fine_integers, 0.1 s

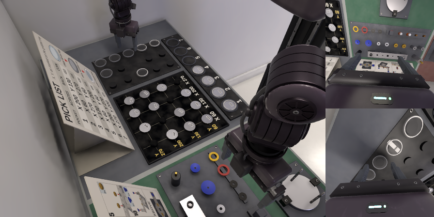R 387 -472 51, 0 0 -100, -70 71 0, 64. L 417 285 237, 0 0 -100, 0 100 0, 110. Base. Camera 658 396 742, -28 -55 -79, -88 47 -2
38690,-47232,5142,-11923,29024,30,6445,41711,28485,23660,4,-31395,11,11000,0,0,0

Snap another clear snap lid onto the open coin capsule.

38725,-47101,4452,-11924,29028,40,6445,41726,28495,23650,5,-31404,21,11000,-14,-18,-1
